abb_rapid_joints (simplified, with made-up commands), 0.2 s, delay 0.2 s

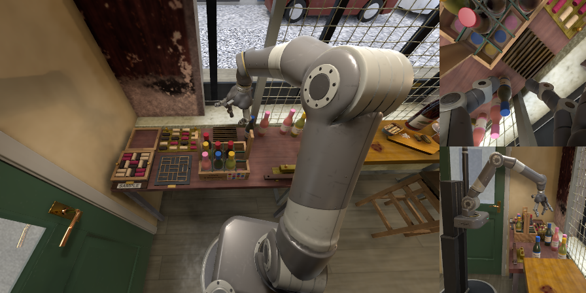R joints -3 25 20 93 -25 69 -45, 609 198 1110, 6 8 -99, 64 76 10, 42, tips 0 -34 176, 30 122 159, 0 31 178, -30 123 159. Torso joints 803. Base. Camera 13 171 1664, 59 11 -80, 18 -98 0
MoveAbsJ [-2.7,24.8,20.3,93.3,-25.1,68.6,-45.1], v10, fine, tool0;
g_MoveTo 41.6;
Set_thumb [0.0,-33.8,175.6];
Set_index [30.3,121.9,159.5];
Set_middle [0.0,31.1,177.7];
Set_ring [-30.3,122.7,158.9];
Set_torso [803.4];
Set_base [0.0,0.0,0.0];

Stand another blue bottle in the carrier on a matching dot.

MoveAbsJ [1.7,32.3,18.5,83.8,-26.9,71.3,-54.4], v300, fine, tool0;
Set_thumb [0.0,-33.5,175.6];
Set_index [30.3,125.7,155.7];
Set_middle [0.0,31.2,177.6];
Set_ring [-30.3,124.9,156.8];
